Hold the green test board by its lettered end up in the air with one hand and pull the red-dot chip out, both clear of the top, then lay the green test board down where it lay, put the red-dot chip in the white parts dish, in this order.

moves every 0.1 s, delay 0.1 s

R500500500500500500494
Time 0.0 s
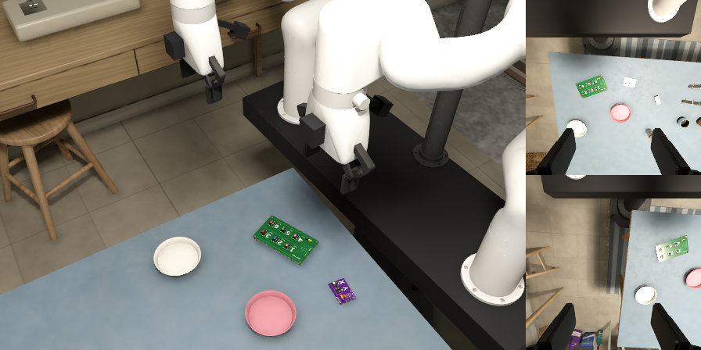C547 R471667464500600500556500417089e495619566 L527664405500600500556500417089e633610403

R500501499500502499500 L500502500500498500500
R501504498500504496491 L499506501500494500500
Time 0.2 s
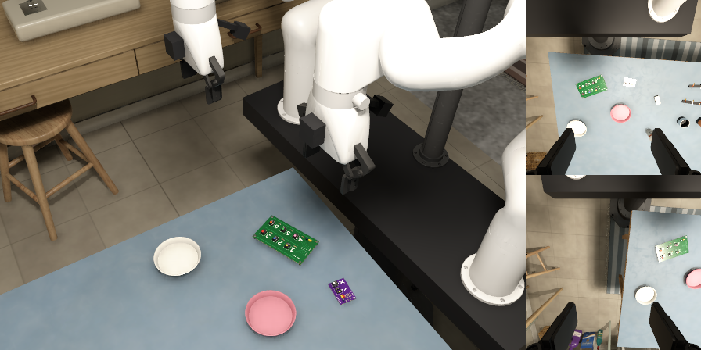C547 R471667464500600500556500417083e495619566 L527665405500600500557500418089e633610403

R501508496500508492500 L499512502501489500500
R502512493500511488495 L498517503501485500500
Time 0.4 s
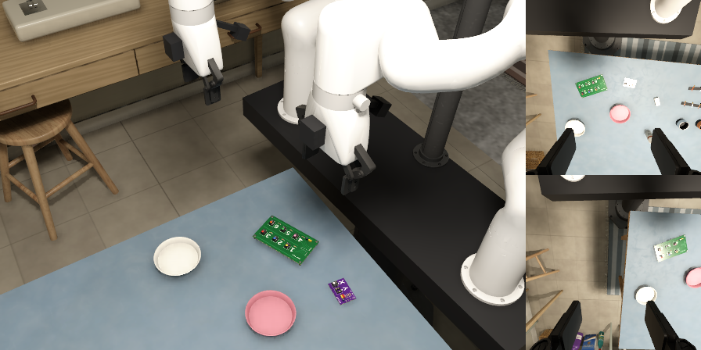C547 R471669463504600500552498415077e495618565 L527666406500600500562500421089e633610404

R502514492500514486500 L498520504501482500500
R503515491499515485494 L497522504501480500500
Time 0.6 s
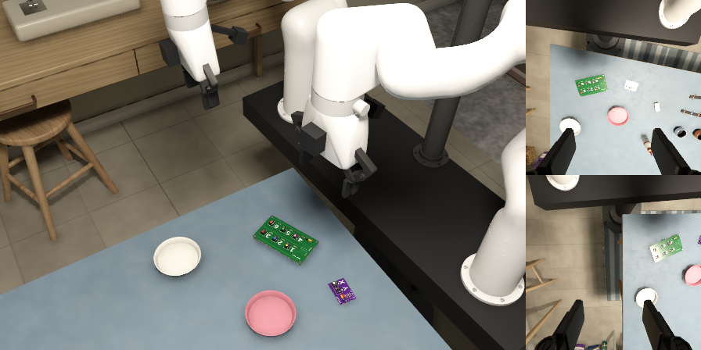C547 R472671462513599499545494411072e495618563 L526670406500600501570501429089e633610404

R503516491499516484500 L498523505501479500500
R503516490499516484494 L498523504501478500500
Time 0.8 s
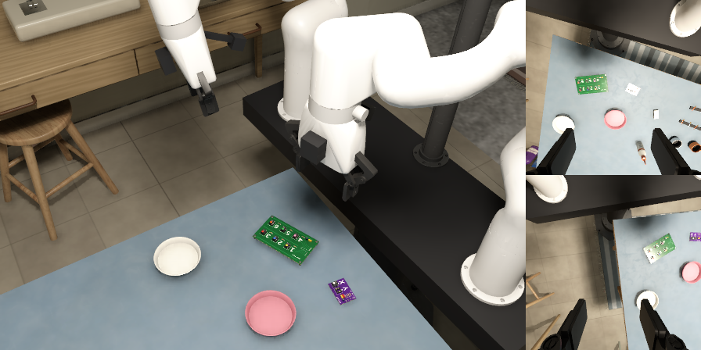C547 R472674460523597497534489407066e494618562 L526674407500600502579501439089e633610405

R503516490500516483500 L498524505501479500500
R502515491499516484494 L497523505501479501500
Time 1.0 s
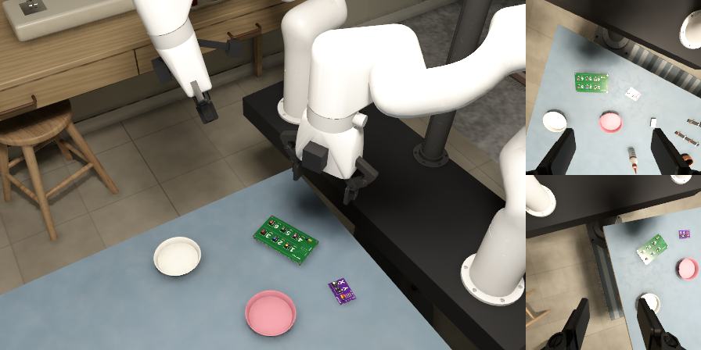C547 R473677458532594494523486404061e493618560 L526679408500600502587501451089e632610405

R502516491499516484500 L497524504500479501500
R503516491499516484495 L498523504501478500500
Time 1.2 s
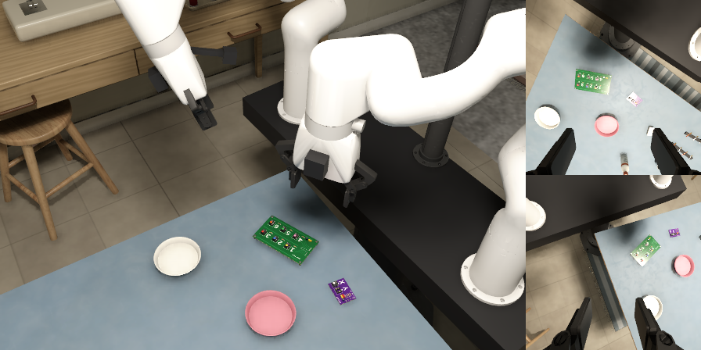C547 R473680456541591490511484402055e491619560 L525683409499600502593502463089e632610406

R503516490499516484500 L497523505501479500500
R502516490499516484494 L497523503501479500500
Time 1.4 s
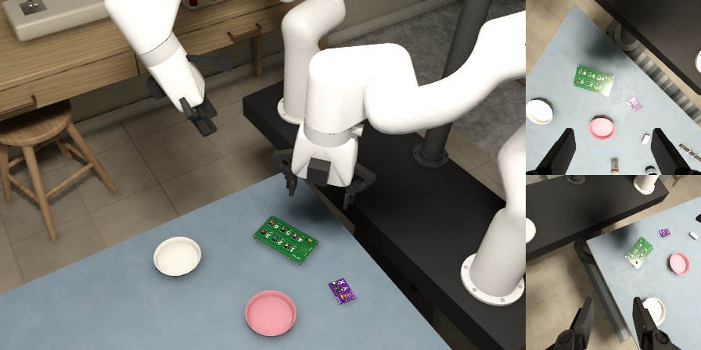C547 R473683454549586485499483401050e489620559 L525687410500600503597501477089e631609406

R503515490499516484500 L497523504501479501500
R503515490499516484494 L498524504501478500500
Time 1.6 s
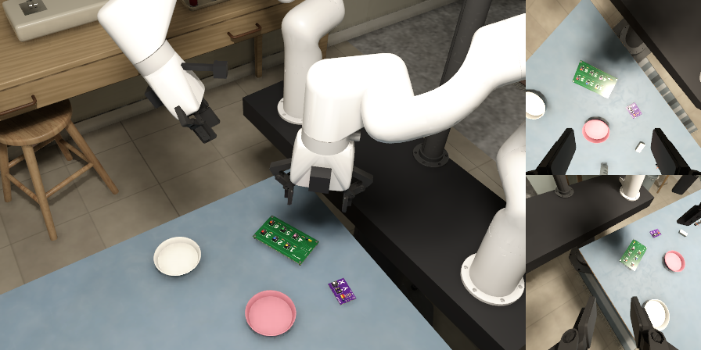C547 R474686452556580480488484402044e487621560 L524692410499600503600501490089e630609407

R503515490499516484500 L498524504501478500500
R503515490499516484495 L498523505501479500500
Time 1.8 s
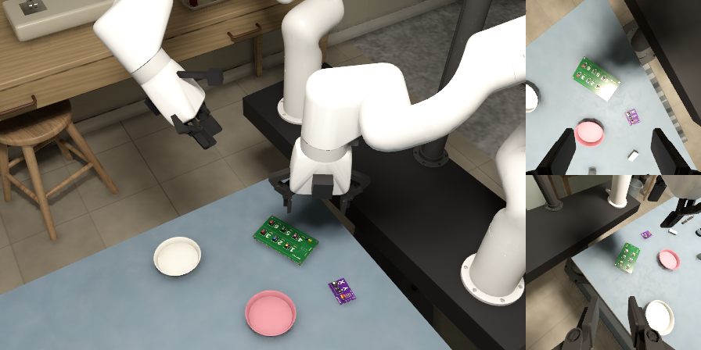C547 R475689451561574473476485404038e485623561 L523696411499600504600501505089e628609407

R502515490500516484500 L497522505501479501500
R502515490500516484494 L497523505501479501500
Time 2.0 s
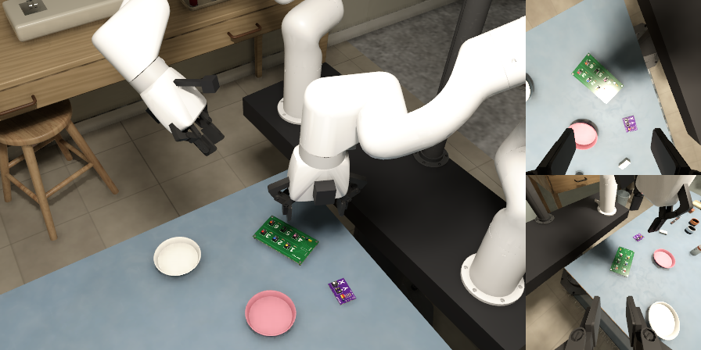C547 R475691449566568467465489407033e482625562 L523700412498600504598501519089e627609408

R502515490499516484500 L497523503500479501500
R501514491499516485494 L498523504501479500500
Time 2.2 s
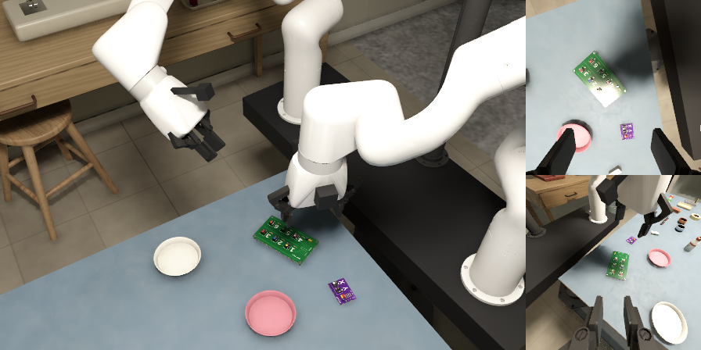C547 R475694447569561460455493411027e480627563 L522705413497600504595501532089e625609408

R501513492499514487500 L498523505501479500500
R501510494500511490500 L498524504501478500500
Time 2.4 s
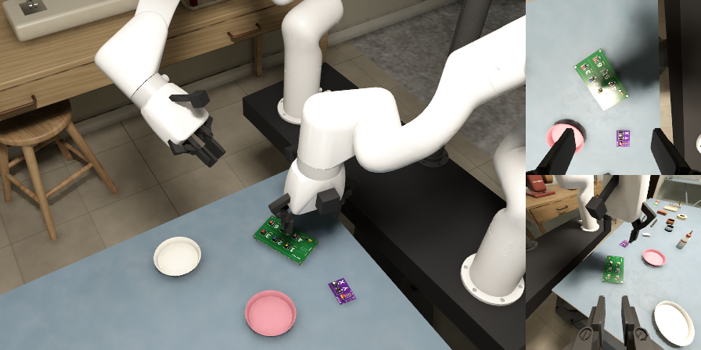C547 R475697445570554453446497416021e478629564 L522709413497600505589501545089e623609409

R501506496500507494500 L497523505501479501500
L497523504501479501500
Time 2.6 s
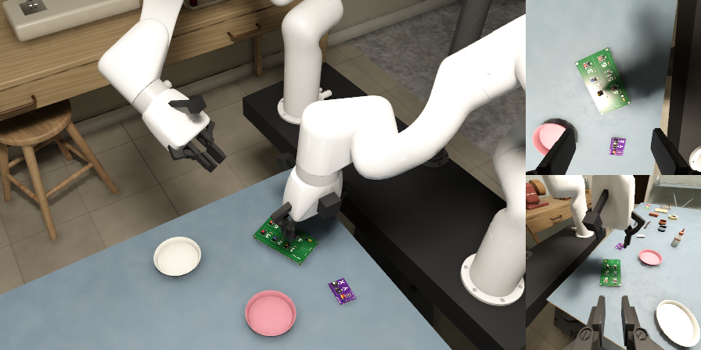C547 R476698444570551450442500419021e477631565 L522714414496600504582500557089e620608409

L497522504501479501500
L498522504500481500500
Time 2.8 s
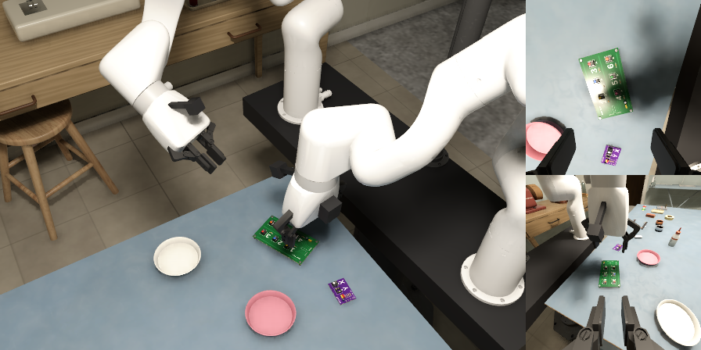C547 R476698444570550449441500419021e477631565 L521718415495600505573500568089e618608409

L498518503500483500500
L499515502500487500500
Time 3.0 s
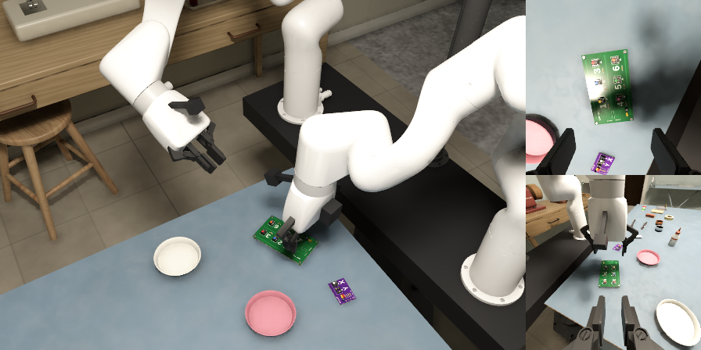C547 R476698444570550449441500419021e477631566 L521722416495600504565500576089e615608409

L499509502501491501500
hold
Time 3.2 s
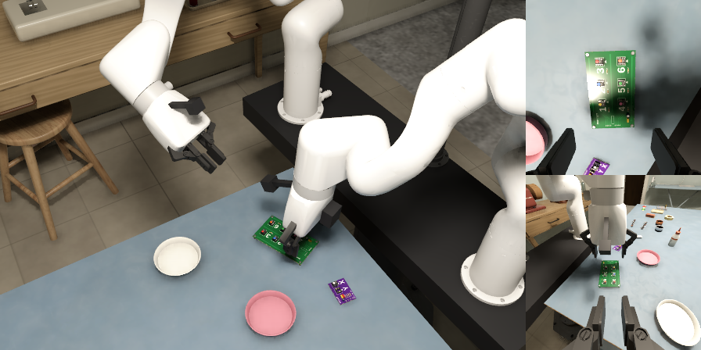C547 R476698444570550449441500419021e477631565 L521724416495600504560500580089e614609409

hold
L500500500
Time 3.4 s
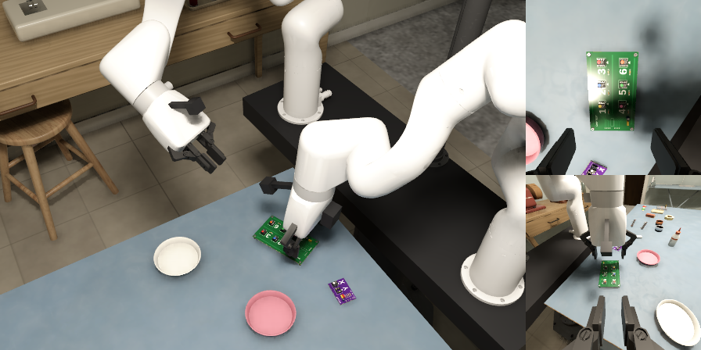C547 R476698444570550449441500419021e477631566 L520724416494600504559500581089e614609409

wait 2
L500505500500500500495
L500510500
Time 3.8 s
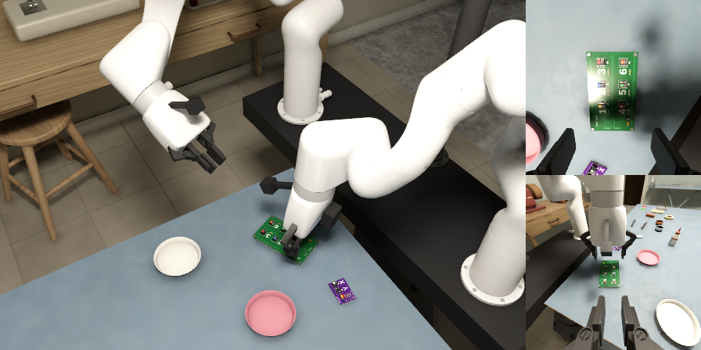C547 R476698444570550449441500419021e477631566 L520724416494600504559500581088e614609409

L500516499
L499517499
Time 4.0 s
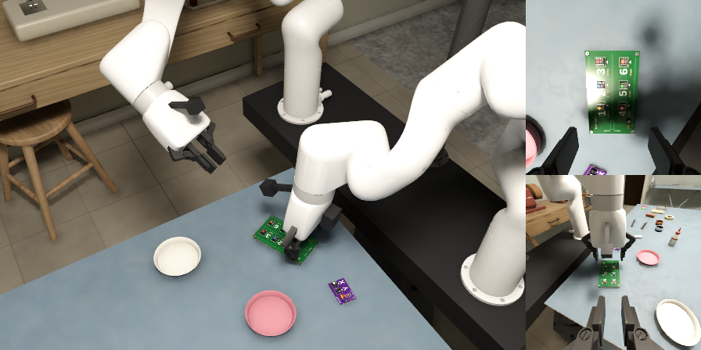C547 R476698444570550449441500419021e477631566 L520727416494600504559500581084e611609409

L499517499
L500515500
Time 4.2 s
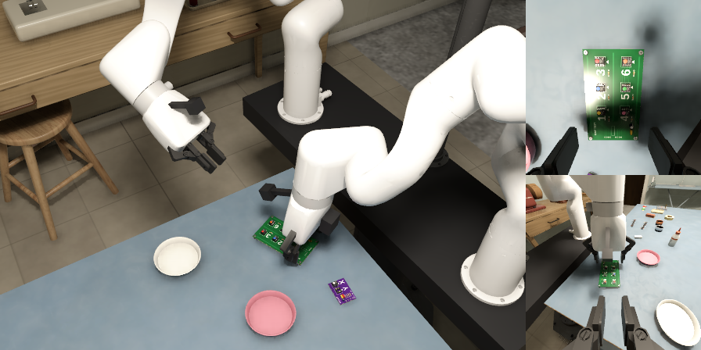C547 R476698444570550449441500419021e477631566 L520730416495600504559500581084e609609409

hold
L500504500
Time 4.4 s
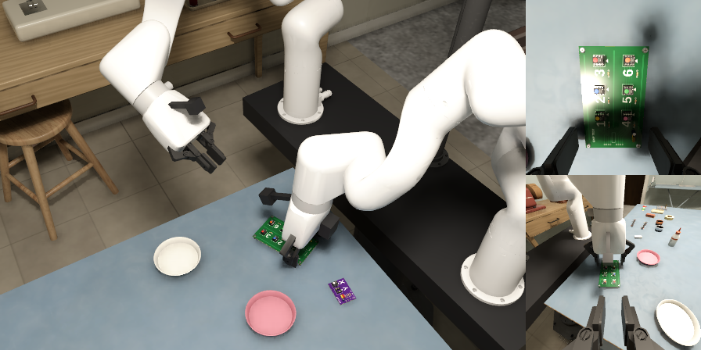C547 R476698444570550449441500419021e477631566 L520732416495600504559500581084e607609409

hold
hold
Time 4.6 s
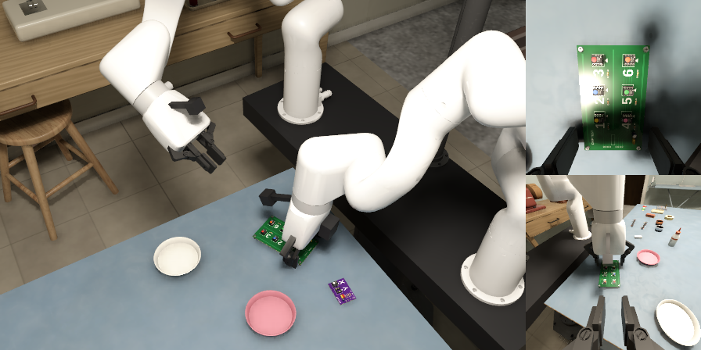C547 R476698444570550449441500419021e477631566 L520733416494600504559500581084e607609409

hold
L500499500500501500460
L500499500500501500460
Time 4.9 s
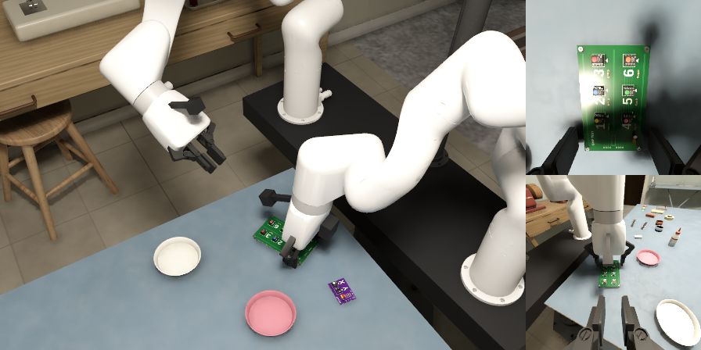C547 R476698444570550449441500419021e477631566 L520733416494600504559500581084e607609409

L500499500500500500460
L500500500500500500460
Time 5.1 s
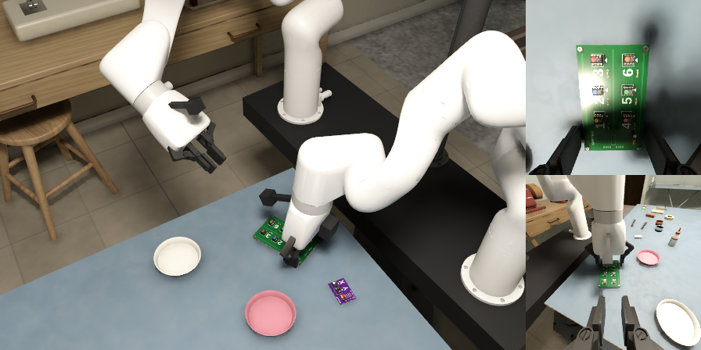C547 R476698444570550449441500419021e477631566 L520732416494600504559500580069e607609409

L500500500500500500490
L500500500500500500490
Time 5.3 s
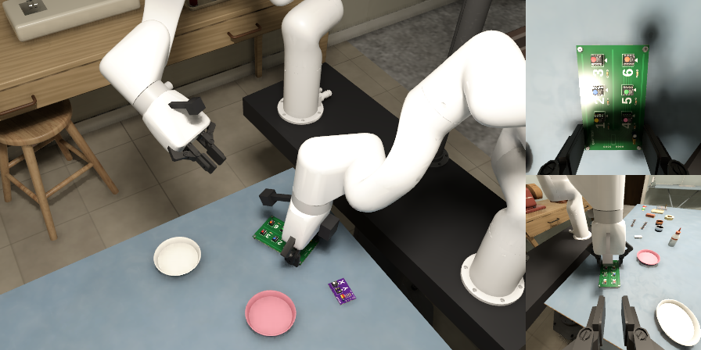C547 R476698444570550449441500419021e477631566 L520732416494600504559500581069e607609409

L500500500500500500490
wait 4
R502501499 L500495500
R504502497 L500489500
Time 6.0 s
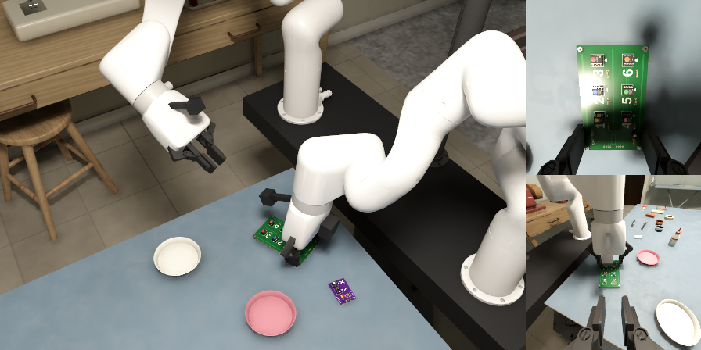C547 R476698444570550449441500419021e477631565 L520732416495600504559500581069e607609409

R510504493 L499478500
R514505489 L500471500
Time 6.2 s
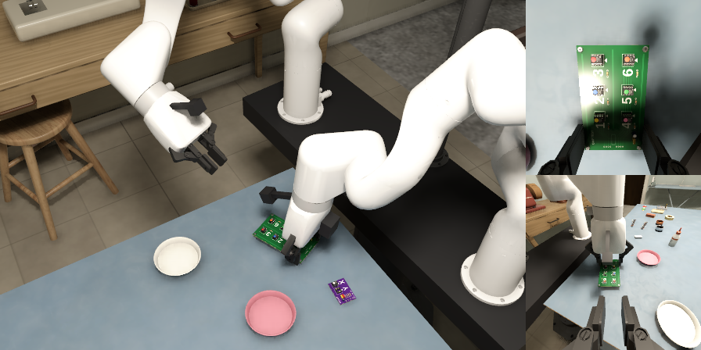C547 R477699443570550449441500419021e477631565 L520729416494600504559500581069e610609409

R520507485 L500465500
R524508482 L500464500
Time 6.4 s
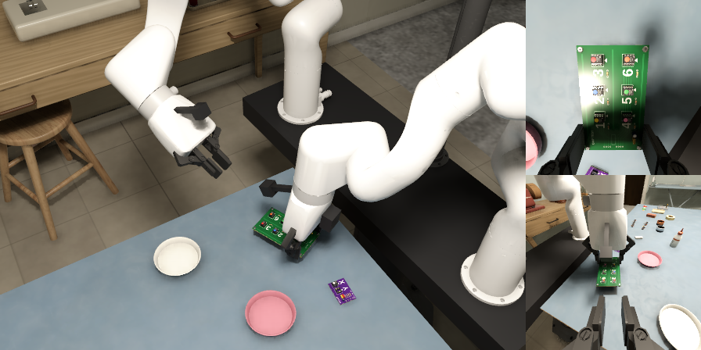C547 R480700440570550449441500419021e476631563 L520722416494600504559500580069e615609409

R527510480 L500471500
R527510480 L500479499
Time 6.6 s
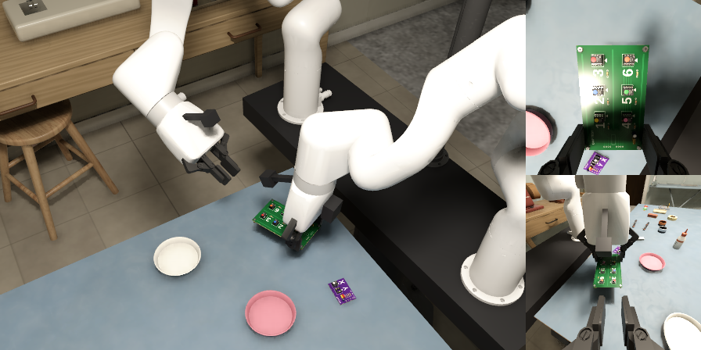C547 R485702437570550449441500419021e475631561 L520716416494600504559500580069e619608410

R524509483 L500490499
R519507486
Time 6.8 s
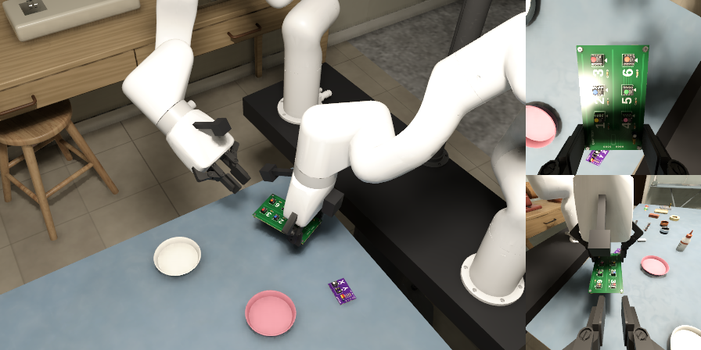C547 R490704433570550450441500419021e473632558 L520714416494600504559500581069e620608410

R512505490
R508504494
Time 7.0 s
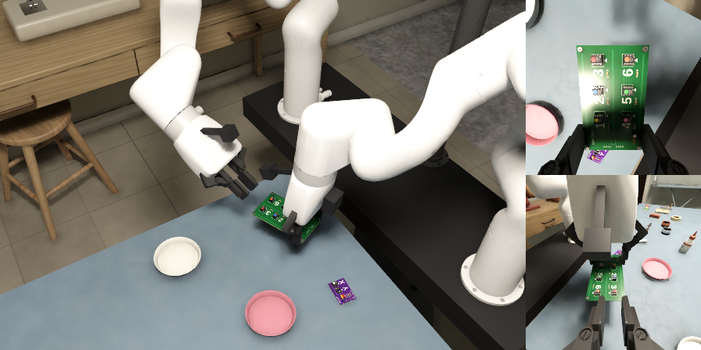C547 R493705431570550449441500419021e472632557 L520714416494600504559500581069e620608410

R504501497 L500500501
hold
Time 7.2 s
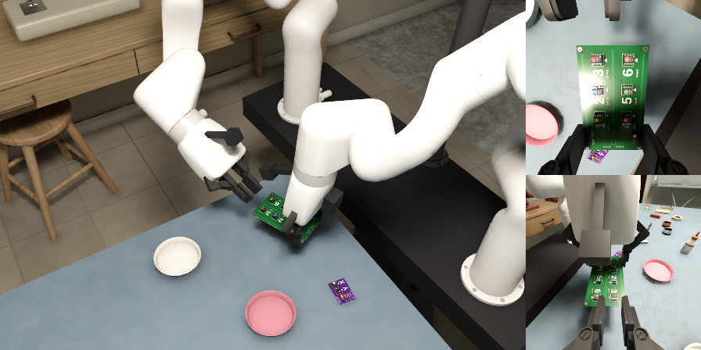C547 R494705430570550449441500419021e472632556 L520714416494600504559500581069e620608410

hold
R500500500
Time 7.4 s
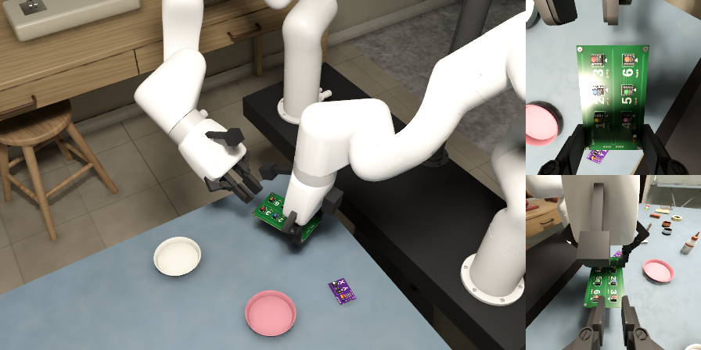C547 R494705430570550449441500419021e472632556 L520714416494600504559500581069e620608410

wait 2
R503502498
R507504495
R511506492
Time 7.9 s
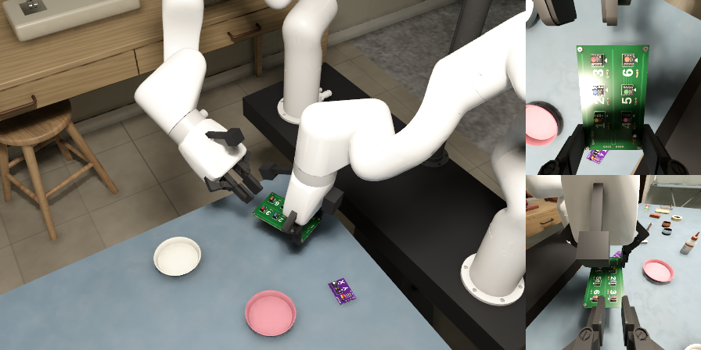C547 R494705430570550449441500419021e472633555 L520714416494600504559500581069e620608410

R512506491
R511506492
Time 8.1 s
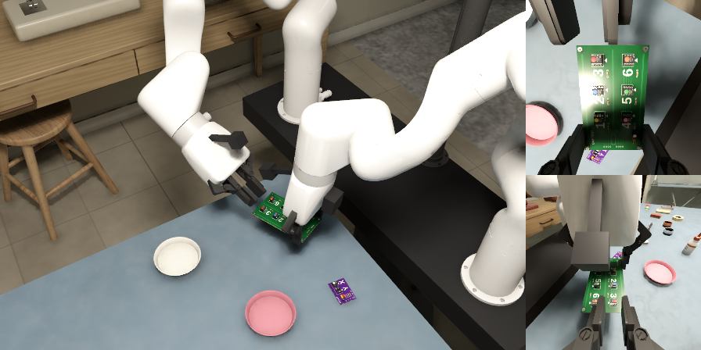C547 R497707428570550449441500419021e471633554 L520714416494600504559500581069e620608410

R510505493
R505503496
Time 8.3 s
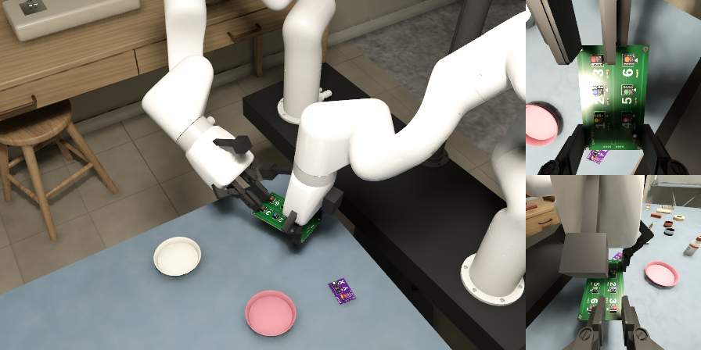C547 R499708427570550449441500419021e470634552 L520714416494600504559500581069e620608410

R502501498
hold
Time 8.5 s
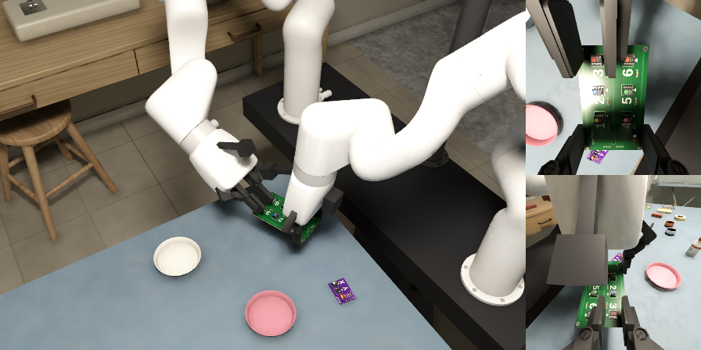C547 R500708426570550449441500419021e470634552 L520714416494600504559500581069e620608410

R500500500500500499479
hold
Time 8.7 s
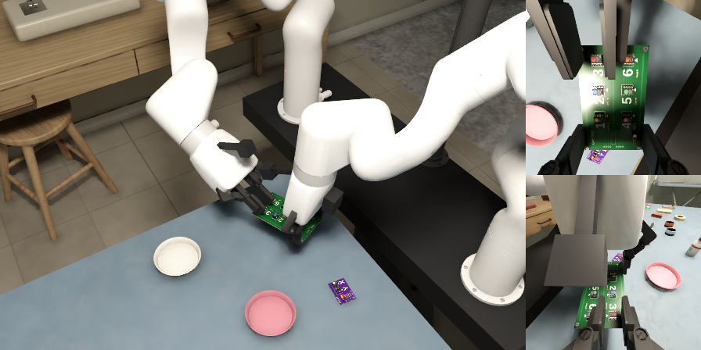C547 R500708426570550449441500419020e470634552 L520714416494600504559500581069e620608410

R500500500
L500500500500500500500
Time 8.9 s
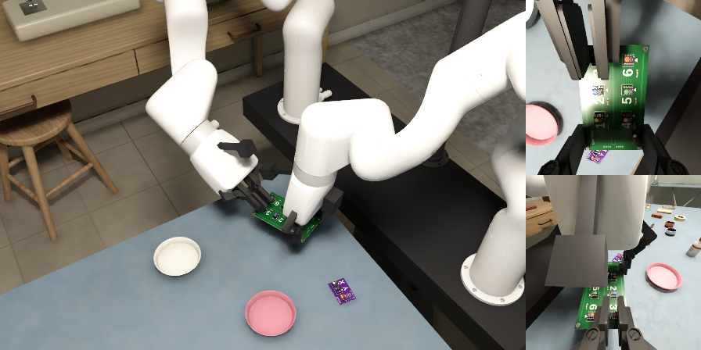C547 R500708426570550449441501419009e470634552 L520714416494600504559500581069e620608410

hold
hold
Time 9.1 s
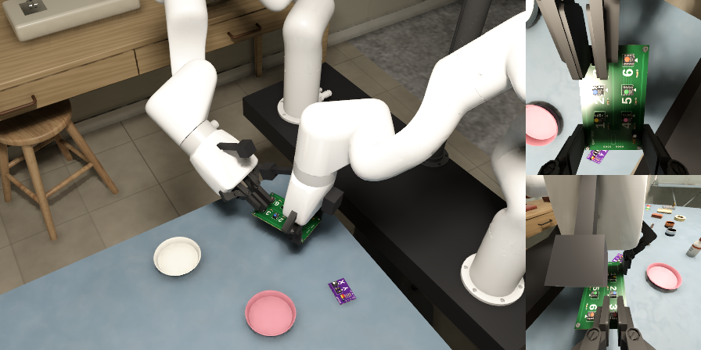C547 R500708426570550449441501419009e470634552 L520714416494600504559500581069e620608410

R500499500
R500497500499500501500
R500496500496500503500
R501496501494500504500
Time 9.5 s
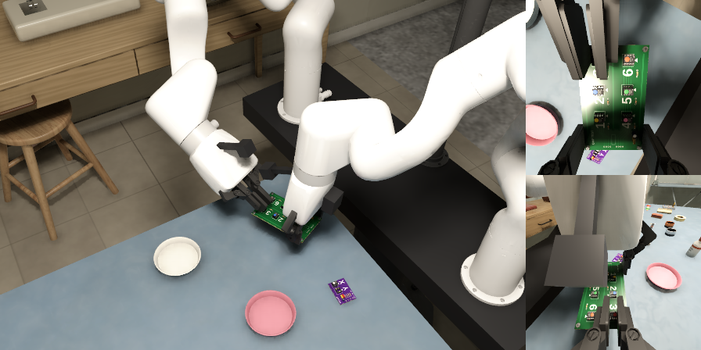C547 R500708426570550449441500419009e470634552 L520713416494600504559500581069e620608410

R501497500498500501500
R500498499504500497500e503496494
